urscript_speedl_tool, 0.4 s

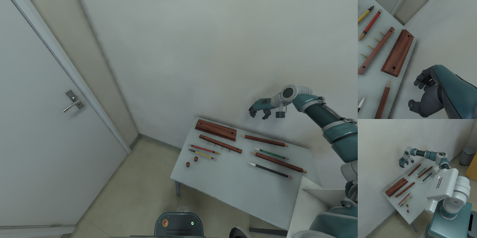R 458 510 460, 37 93 6, -74 25 63, 35, tips 15 22 124, 21 72 125, 4 72 125, -13 72 122, -28 74 110. Base. Camera 745, 0 76 66, 100 0 0

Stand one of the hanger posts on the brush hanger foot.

speedl(in_tool([0.028, -0.043, 0.173, -0.05, -0.13, 0.66]), a=5)
rq_move(162)
set_thumb([0.000, 0.000, 0.000])
set_index([0.000, 0.000, 0.000])
set_middle([0.000, 0.000, 0.000])
set_ring([0.000, 0.000, 0.000])
set_little([0.000, 0.000, 0.000])
set_base([0.000, 0.000, 0.000])
